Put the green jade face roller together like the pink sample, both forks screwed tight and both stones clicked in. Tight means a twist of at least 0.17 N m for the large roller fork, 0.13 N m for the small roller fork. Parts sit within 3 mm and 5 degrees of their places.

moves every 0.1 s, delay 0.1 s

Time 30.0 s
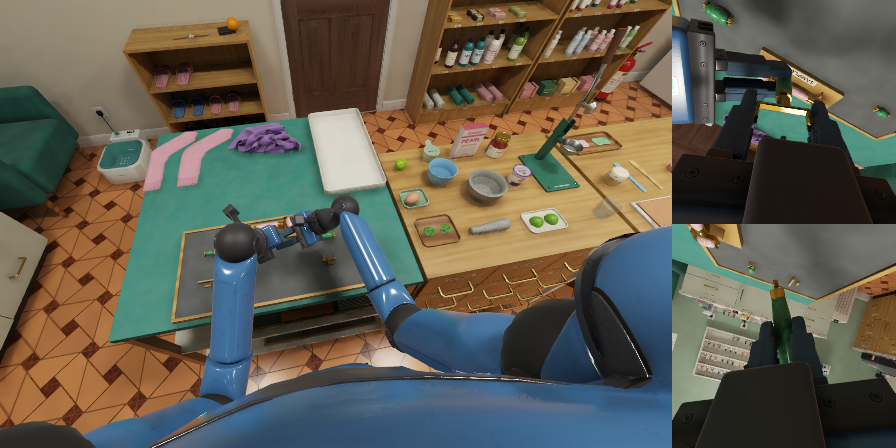C557 R458676348416553487541544420017e540650283 L458661341503587549408521467051e448654245

L500500500501511506500
L500500500500503502500
hold
L501500500500496498500
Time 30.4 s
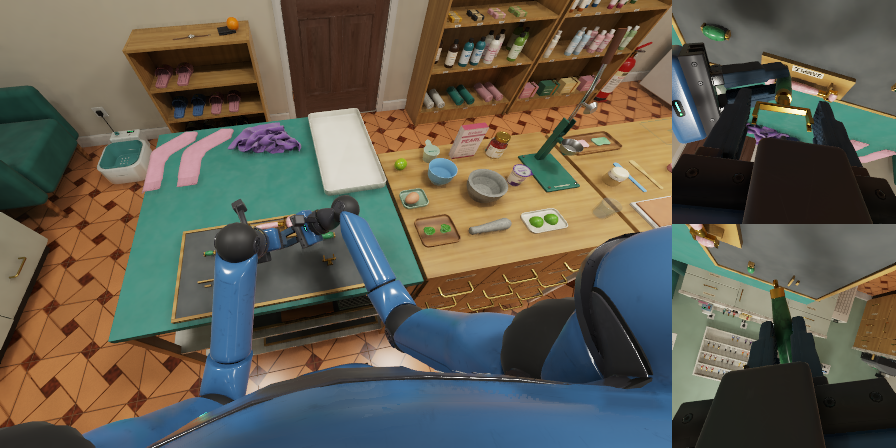C557 R458676348416553487541544420017e540650283 L458661341502587549403513481061e448654245

L500500500500479488500
L500500499499462478500
L500500499498454474500
L500500500498452473500
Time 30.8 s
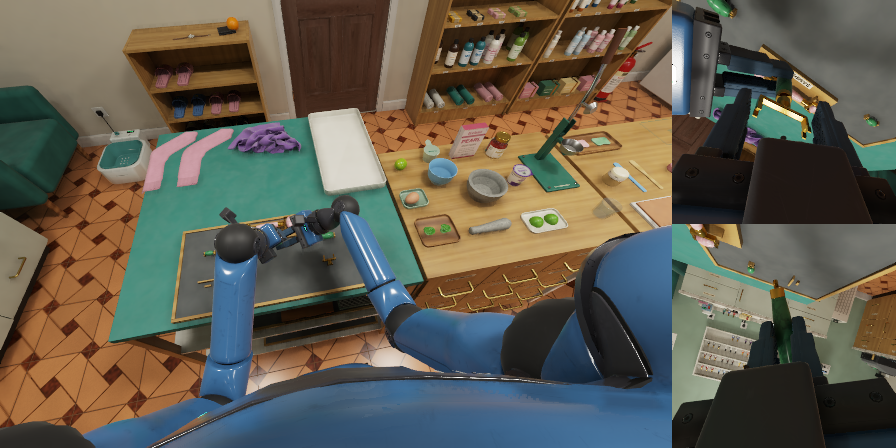C557 R458676348416553487541544420017e540650283 L458661341503587549423533445061e448654245

L500499500499452473500
L500499500499452473500
L500500500498452473500
L500500500498452473500
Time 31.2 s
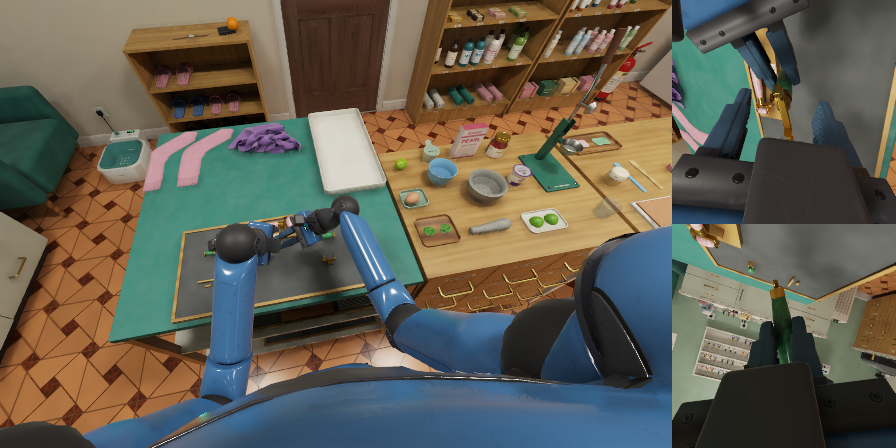C557 R458676348416553487541544420017e540650283 L458661341503587549497549413061e448654245

L500500499498452473500
L500499499498452473500
L500499500499452473500
L500500500499452473500
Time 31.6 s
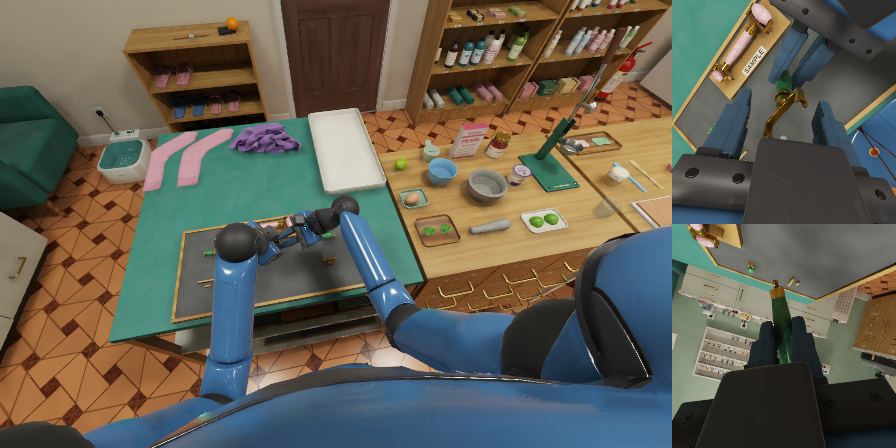C557 R458676348416553487541544420017e540650283 L458661340502587549565535433061e448654245

L500500499498452473500
L500500500498454474500
L500500500499464480500
L500499500500477487478
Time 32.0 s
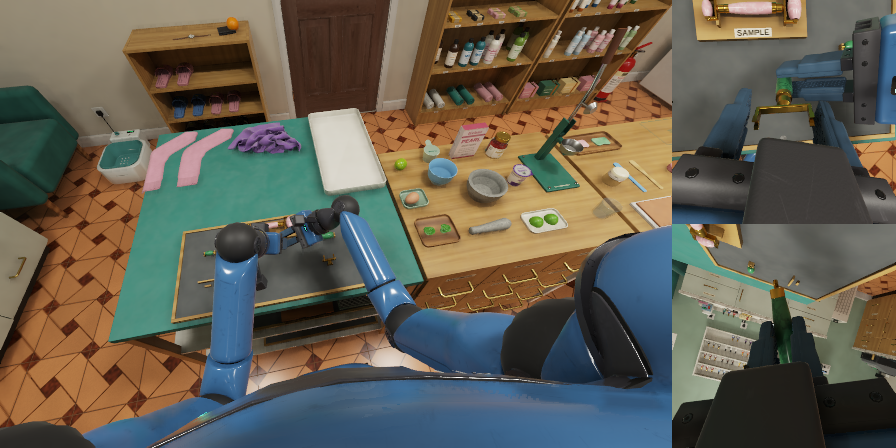C557 R458676348416553487541544420017e540650283 L458661341502587549600499497061e448654245

L501499500500489493500
hold
L500500499500499500500
hold
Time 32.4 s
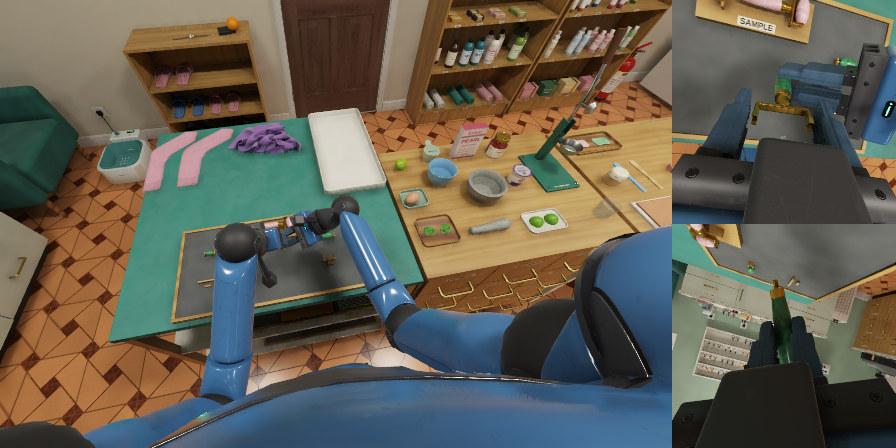C557 R458676348416553487541544420017e540650283 L458661341503587549597486519061e448654245

hold
R500499500500501500500
hold
L500500500
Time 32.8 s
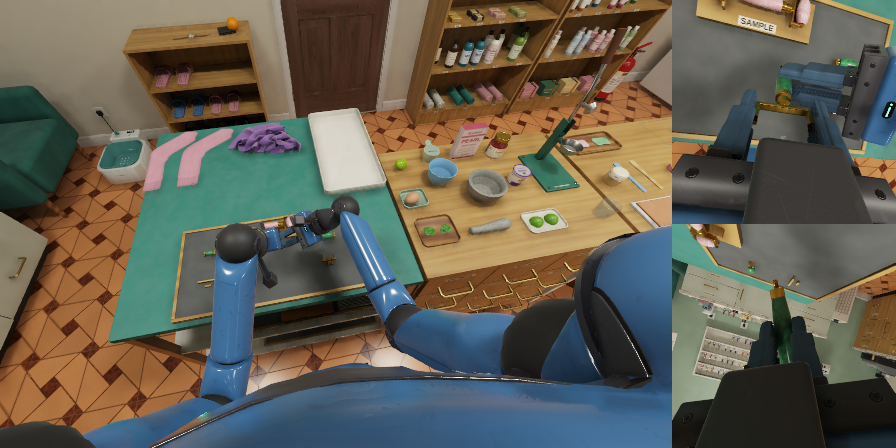C557 R458676348416553487540544420017e540650283 L458661341502587549597486519051e448654245

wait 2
L500500500500521512500
L500500500501541523500
L500500500502547527500
L500500499502548527500
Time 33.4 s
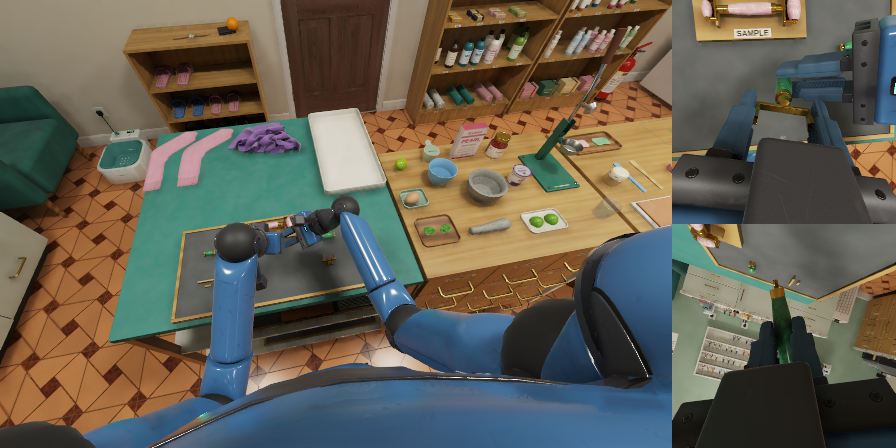C557 R458675348416553487540544419017e540650283 L458661341503587549600499497051e448654245

L500500500501548527500
L500500500501548527500
L500500500502548528500
L500500500502548527500
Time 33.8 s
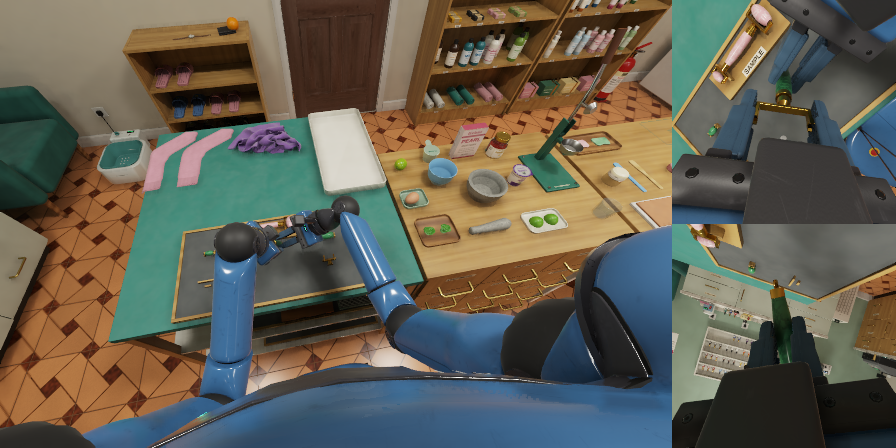C557 R458676348416553487540544419017e540650283 L458661341503587549557539427051e448654246

L500500500502548527500
L500500500502548527500
L501500500502548528500
L501500500502548527500
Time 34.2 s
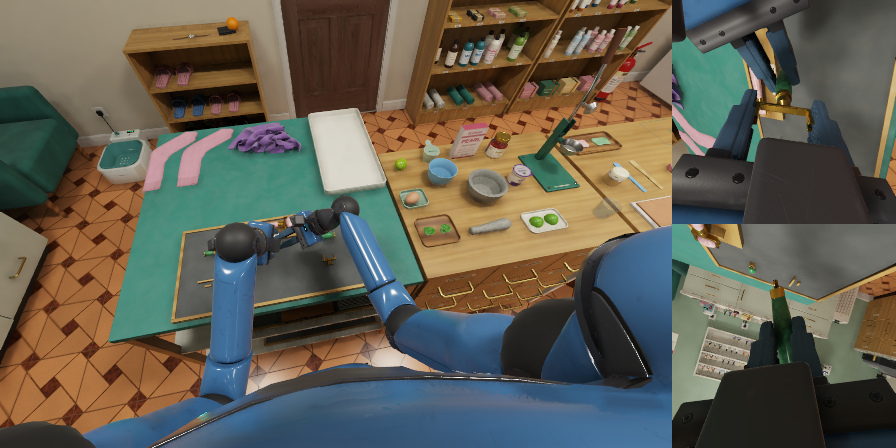C557 R458676348416553487540544420017e540650283 L458661341503587549476548416051e448654245

L500500500502548527500
L500500500502546526500
L500500500501536520500
L500500500501524513510
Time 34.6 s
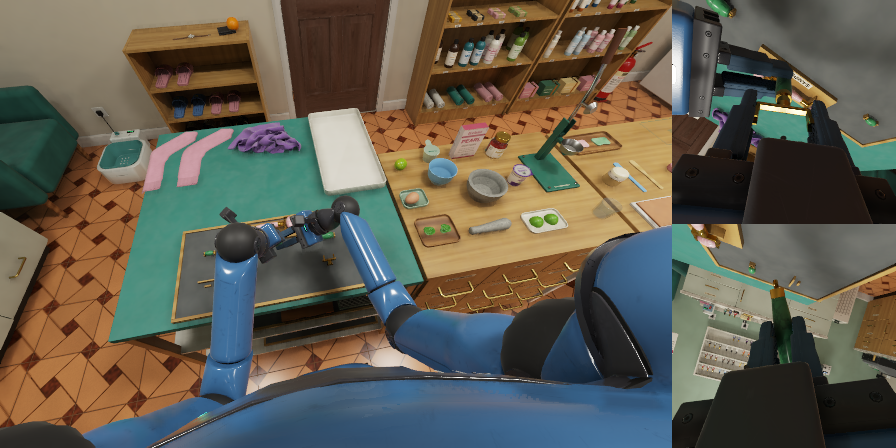C557 R458676348416553487540544420017e540650283 L458661341502587549412525460051e448654245

L500500500501512506500
hold
hold
L500500499500496498500
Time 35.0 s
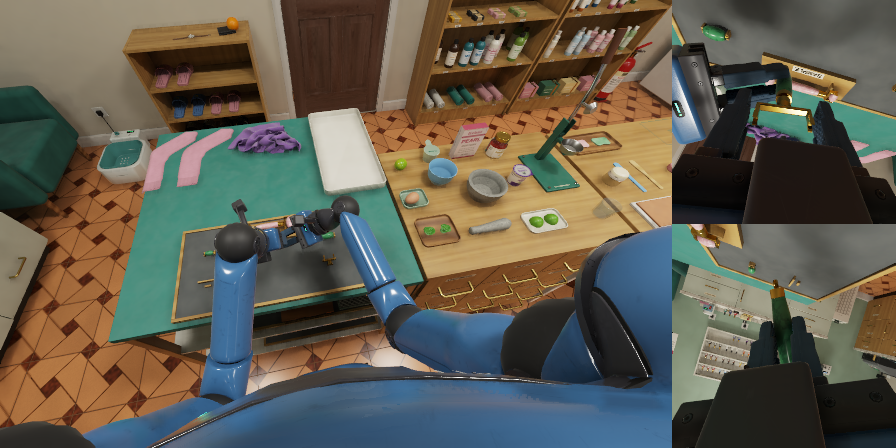C557 R458675348416553487540544420017e540650283 L458662341503587549403514481061e448654245

L500500499499479489500
L501499500499462479500
L500499500499454474500
L500500500499452473500
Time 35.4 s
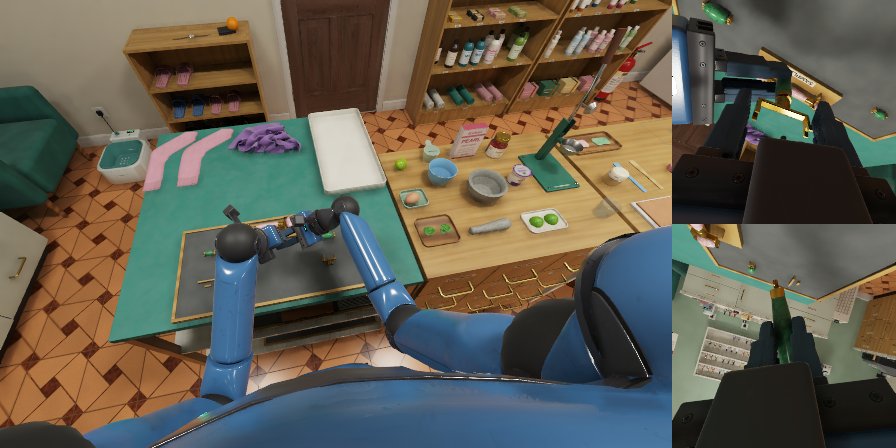C557 R458675348416553487540544419017e540650283 L458662341502587549417529452061e448654245

L500500500498452473500
L500500500498452473500
L500499500499452473500
L500499499499452473500
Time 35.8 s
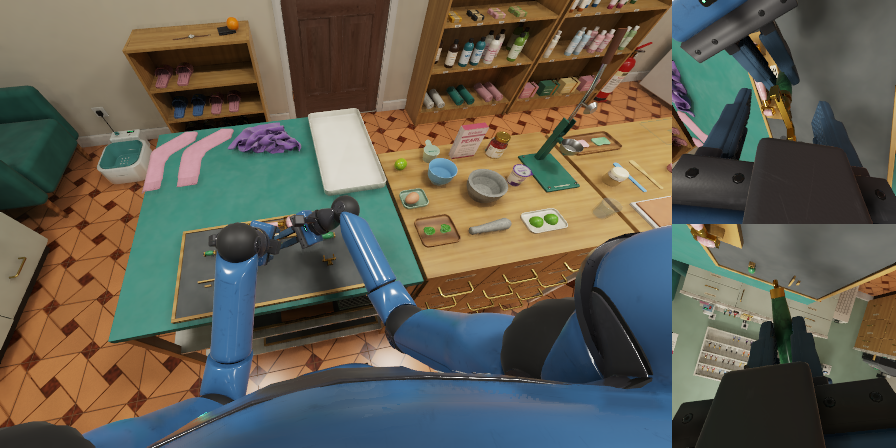C557 R458675348416553487540544419017e540650283 L458662341502587549487549414061e448654245

L500500499498452472500
L500500500498452473500
L500500500498452473500
L500500500499452473500
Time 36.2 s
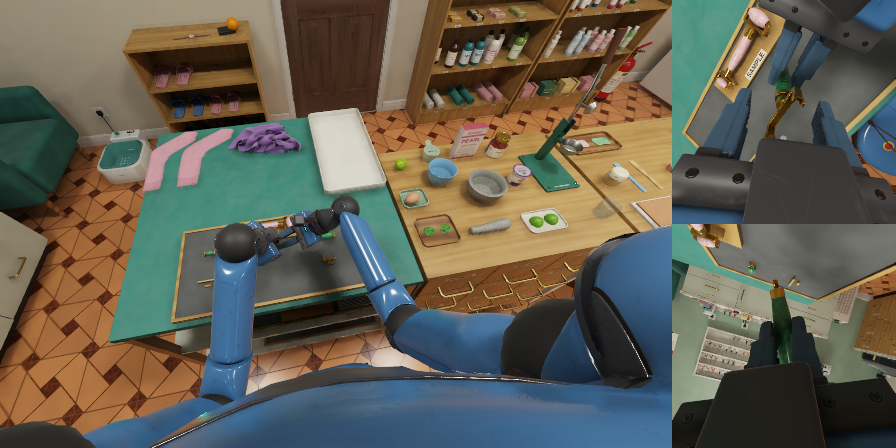C557 R458675348416553487540544420017e540650283 L458662341502587549566535434061e448654245

L500499500499452473500
L500499499498454474500
L500500499499464480500
L500500500500477487478
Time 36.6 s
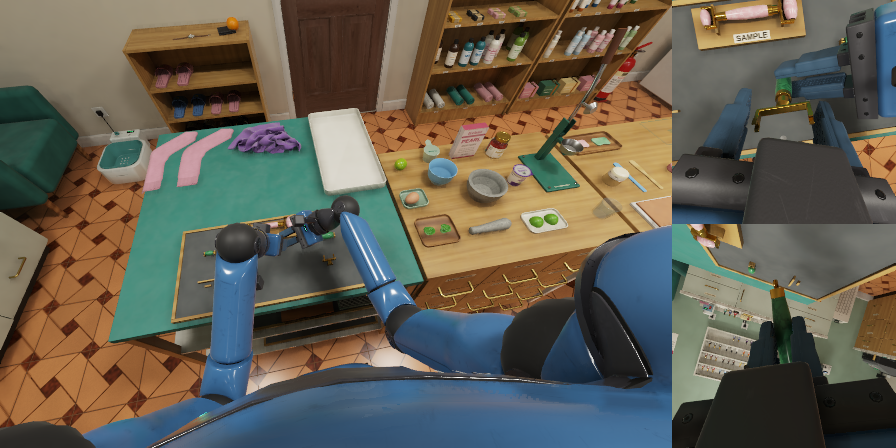C557 R458675348416553487540544419017e540650283 L458661341502587549599504489061e448654245

L500499500500489493500
hold
hold
L501500500500500500500
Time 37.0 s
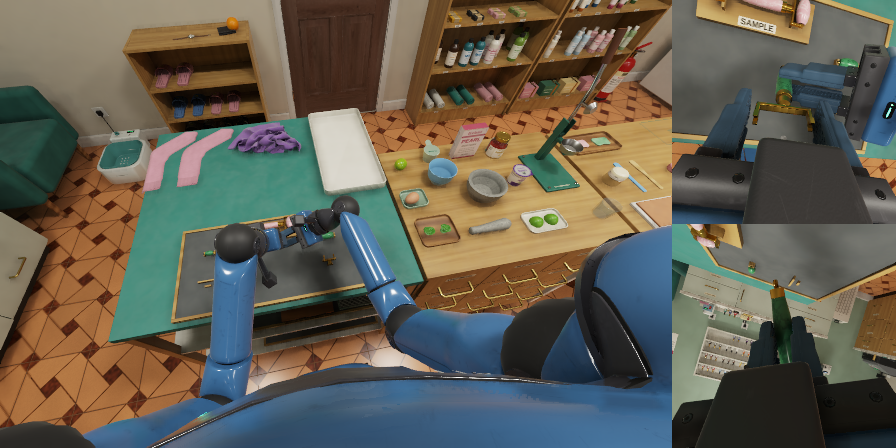C557 R458675348416553487540544419017e540650283 L458661341503587549597486519061e448654245

hold
hold
hold
L500500500500520512500
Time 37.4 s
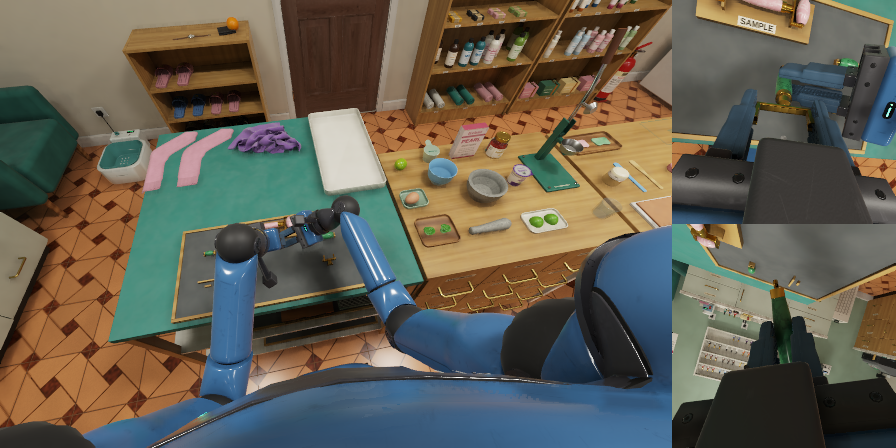C557 R458676348416553487540544420017e540650283 L458661341503587549597486519051e448654245

L500500500501541523500
L500500500501547527500
L500500499502548527500
L500500500502548527500
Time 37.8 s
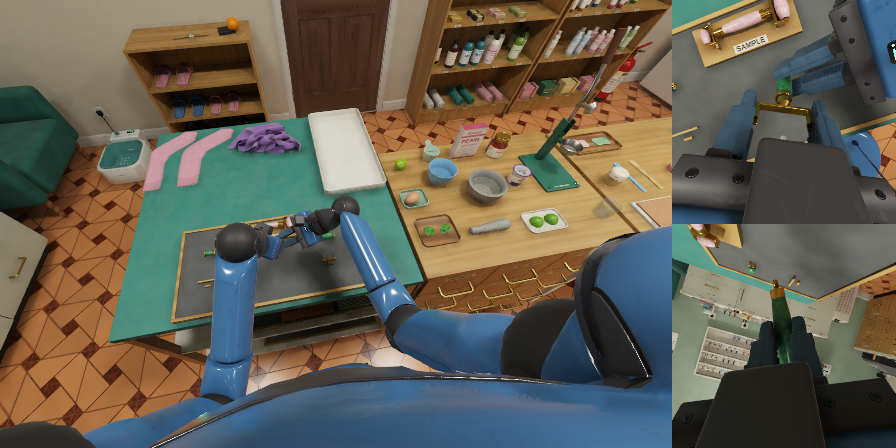C557 R458675348416553487540544419017e540650283 L458661341502587549595514471051e448654245

L500500500501548527500
L500500500501548528500
L500500500502548527500
L500500500502548527500
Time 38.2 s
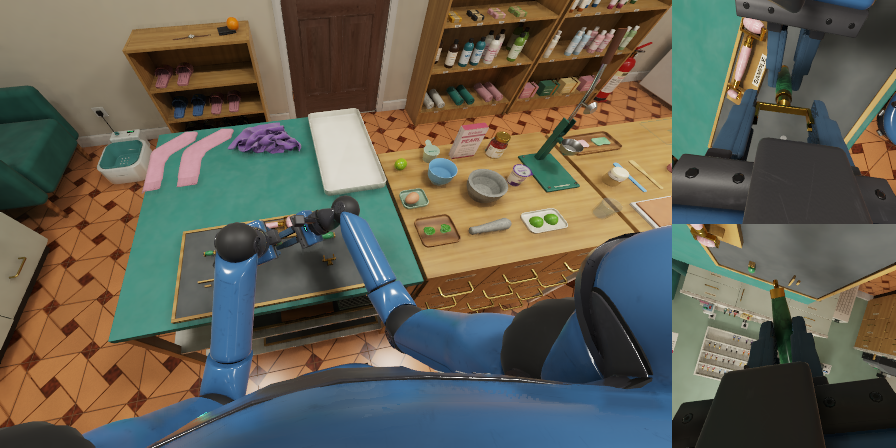C557 R458676348416553487540544420017e540650283 L458661341503587549528546416051e448654245

L500500500502548527500
L500500500502548528500
L500500500502548528500
L501500500502548527500
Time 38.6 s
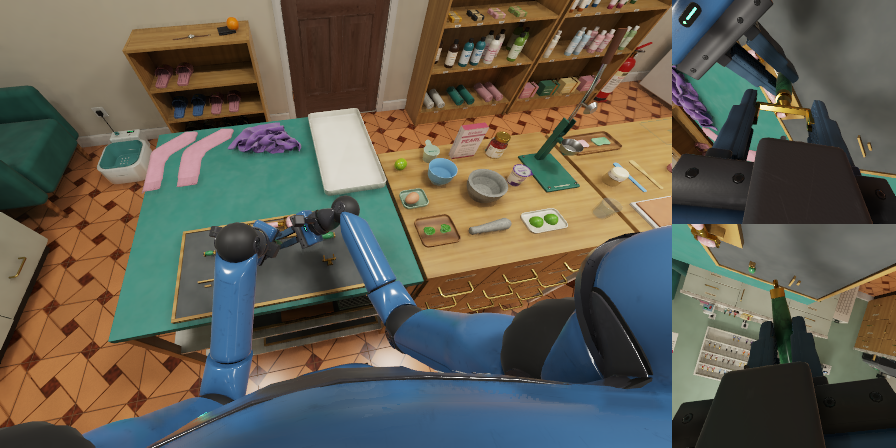C557 R458675348416553487540544420017e540650283 L458662341503587549446542427051e448654245

L500500500502546526500
L500500500501536520500
L500500500501523513510
L500500500501512507500
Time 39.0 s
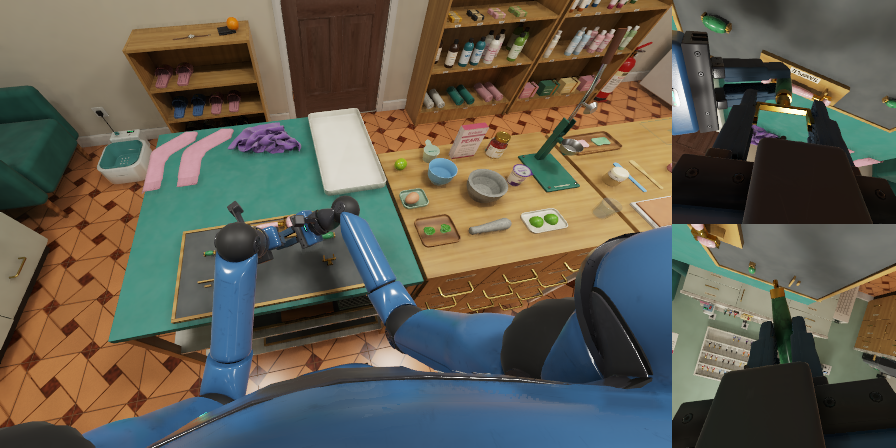C557 R458676348416553487540544420017e540650283 L458662341503587548405517474051e448654246

hold
hold
L500500499500496498500
L500500499499479488500
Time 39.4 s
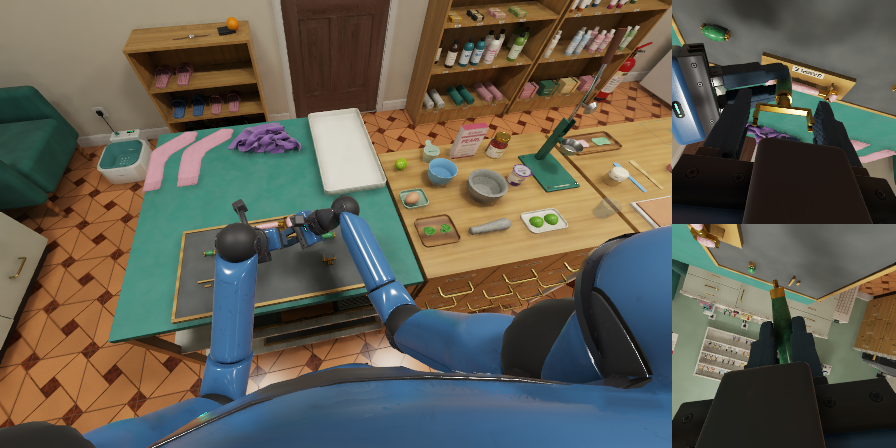C557 R458675348416553487540544419017e540650283 L458662341502587549403514480061e448654245

L500499500499461478500
L500499500499453474500
L500500500499452473500
L500500500498452473500
